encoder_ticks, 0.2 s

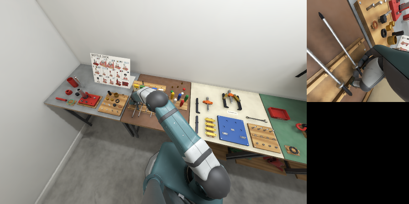R joints -60 70 71 15 -52, 405 554 10, 40 -25 -88, -19 92 -35, 8, tips 18 30 106, 18 63 108, 7 44 74. Torso joints 721. Base. Head 25 58. Camera 3 202 859, 49 22 -84, 42 -91 0
1370,2842,2851,2224,1461,8,18,30,106,18,63,108,7,44,74,721,0,0,2048,2327,2703

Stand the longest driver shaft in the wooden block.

1370,2842,2851,2224,1460,0,18,35,106,19,58,108,7,44,74,721,0,0,2048,2325,2702
